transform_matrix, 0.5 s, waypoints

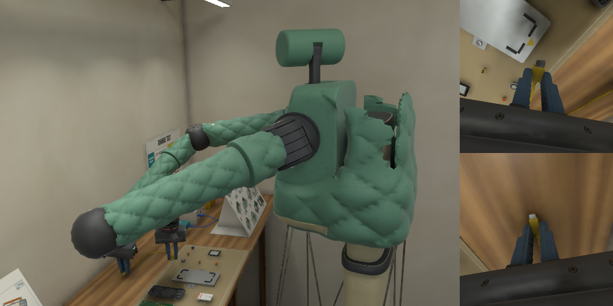R 711 275 23, 3 -14 -99, 98 21 0, 11. L 550 187 76, 8 -12 -99, 83 55 0, 15. Base. Camera -299 1286 791, 46 -86 -23, -88 -46 -3
right matrix: -0.207 0.978 0.028 0.711 0.968 0.209 -0.138 0.275 -0.141 -0.002 -0.990 0.023; gripper: 0.011
left matrix: -0.545 0.835 0.076 0.550 0.826 0.550 -0.124 0.187 -0.145 -0.005 -0.989 0.076; gripper: 0.015
base: 0.000 0.000 0.000

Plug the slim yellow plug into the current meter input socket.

right matrix: 0.045 0.999 -0.012 0.714 0.989 -0.046 -0.138 0.202 -0.138 -0.006 -0.990 0.167; gripper: 0.000
left matrix: -0.315 0.948 0.048 0.565 0.938 0.319 -0.134 0.134 -0.142 0.003 -0.990 0.176; gripper: 0.000
base: 0.000 0.000 0.001
